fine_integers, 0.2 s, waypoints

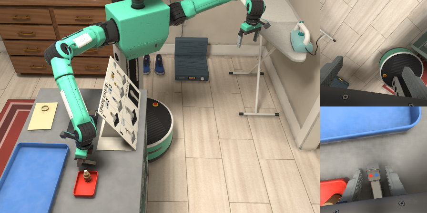R 639 -593 33, -14 -24 -96, -87 50 0, 43. L 510 468 266, 0 0 -100, 0 -100 0, 110. Base. Camera 1519 -688 1187, -61 36 -70, 50 87 1
63854,-59298,3266,14470,-24983,2018,4251,51041,46812,26620,-31392,-21,4,11000,0,0,0

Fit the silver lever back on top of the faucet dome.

63759,-59534,2126,14481,-24989,2044,4251,51019,46850,26610,-31395,-20,8,11000,2,-1,3
